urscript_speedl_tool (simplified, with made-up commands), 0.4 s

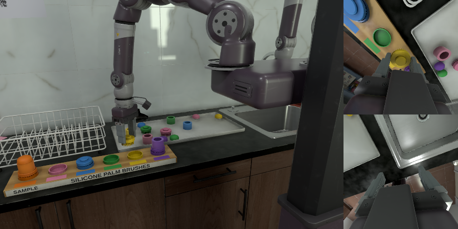R 469 251 1042, -2 99 13, 99 0 14, 94. L -176 355 813, 0 100 0, 45 0 89, 53. Base. Camera 451, -1 31 95, 100 2 0

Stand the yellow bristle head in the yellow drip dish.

right: speedl(in_tool([0.001, 0.001, 0.001, 0.00, 0.00, 0.00]), a=5)
right: rq_move(0)
left: speedl(in_tool([0.001, -0.002, 0.015, -0.01, -0.01, -0.01]), a=5)
left: rq_move(123)
set_base([0.000, 0.000, 0.000])
